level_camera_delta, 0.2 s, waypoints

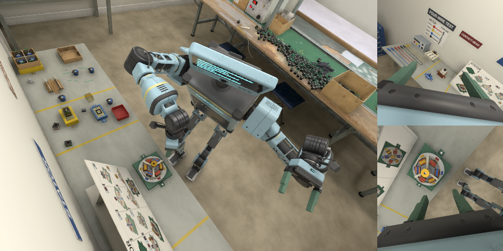R 95 792 437, 0 100 -2, 1 2 100, 60. L 503 580 184, -43 32 -84, -90 -22 38, 110. Base. Camera 968, 19 79 58, 97 -23 0

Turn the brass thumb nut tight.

R503499502501500500500 L500500500 B500500500
